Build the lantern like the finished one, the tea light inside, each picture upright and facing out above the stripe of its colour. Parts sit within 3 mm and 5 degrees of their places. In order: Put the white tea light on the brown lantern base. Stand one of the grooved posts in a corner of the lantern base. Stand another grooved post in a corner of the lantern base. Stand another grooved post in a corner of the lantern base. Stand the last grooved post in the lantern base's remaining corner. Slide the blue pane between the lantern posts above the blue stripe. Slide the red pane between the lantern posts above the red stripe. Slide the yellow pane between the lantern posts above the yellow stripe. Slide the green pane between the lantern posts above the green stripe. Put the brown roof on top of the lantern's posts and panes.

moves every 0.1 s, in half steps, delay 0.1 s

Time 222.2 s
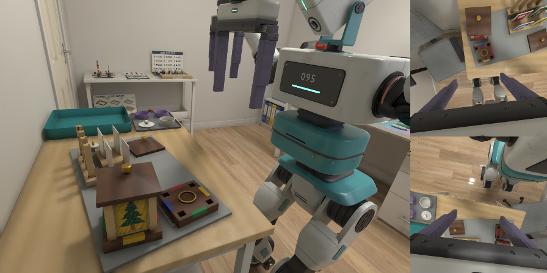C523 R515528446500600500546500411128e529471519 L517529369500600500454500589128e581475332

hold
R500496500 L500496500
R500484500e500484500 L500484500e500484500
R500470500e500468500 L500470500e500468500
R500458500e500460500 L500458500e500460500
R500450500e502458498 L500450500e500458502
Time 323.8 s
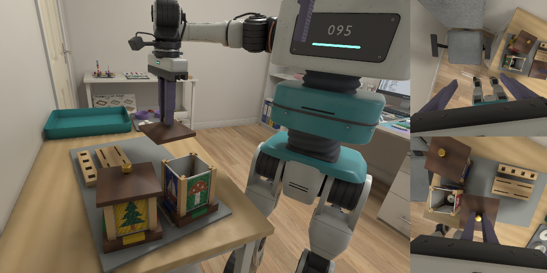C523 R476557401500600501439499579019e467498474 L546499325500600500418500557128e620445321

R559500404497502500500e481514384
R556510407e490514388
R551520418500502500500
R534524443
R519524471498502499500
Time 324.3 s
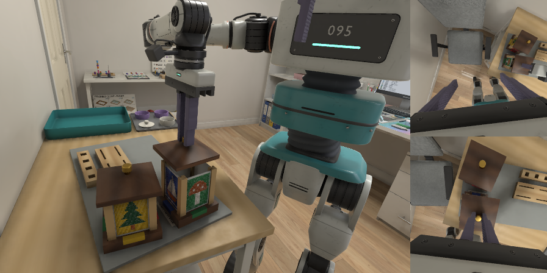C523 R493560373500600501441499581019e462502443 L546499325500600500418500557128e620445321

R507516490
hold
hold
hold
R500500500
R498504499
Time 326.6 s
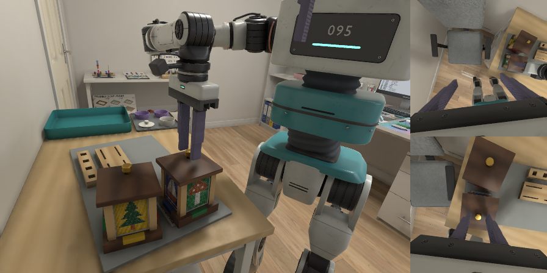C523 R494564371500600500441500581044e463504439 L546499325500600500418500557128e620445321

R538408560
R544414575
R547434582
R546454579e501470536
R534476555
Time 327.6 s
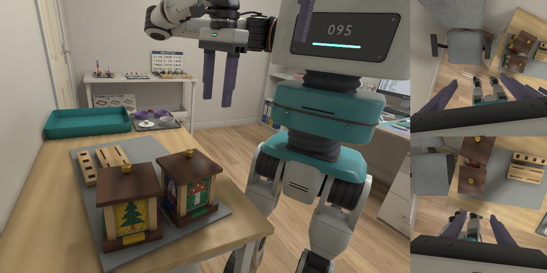C523 R509539397500600500441500581070e462493451 L546499325500600500418500557128e620445321

hold
hold
hold
hold
hold
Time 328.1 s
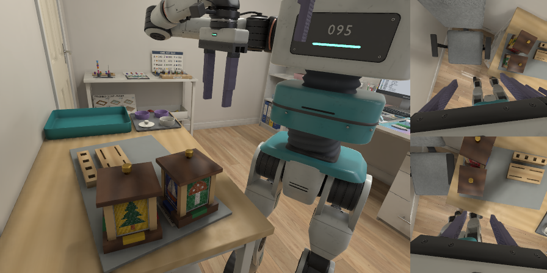C523 R509539397500600500441500581070e462493451 L546499325500600500418500557128e620445321

hold
hold
hold
hold
hold
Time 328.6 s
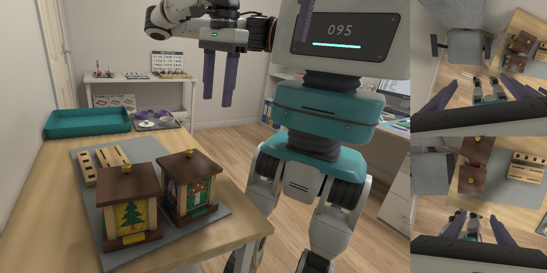C523 R509539397500600500441500581070e462493451 L546499325500600500418500557128e620445321

done
